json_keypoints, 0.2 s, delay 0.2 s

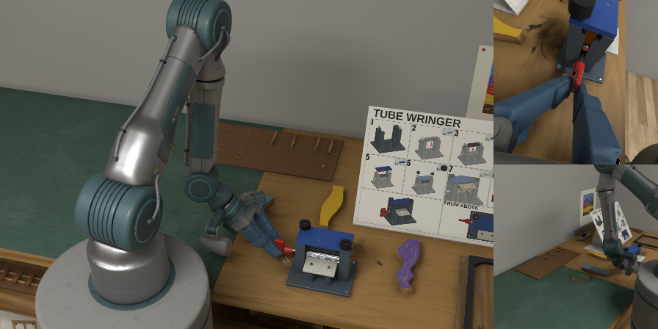R 373 -136 42, 18 -67 -72, -96 -26 0, 6. Base. Camera -662 -733 1238, 66 43 -62, 52 -85 -3
{"arm": {"points": [350.8, -55.6, 128.1, 385.8, -132.4, 41.8, 360.2, -139.4, 41.7]}, "base": [0.0, 0.0, 0.000]}

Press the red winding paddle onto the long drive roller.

{"arm": {"points": [352.9, -64.5, 127.7, 384.8, -142.1, 41.4, 365.5, -147.4, 41.3]}}
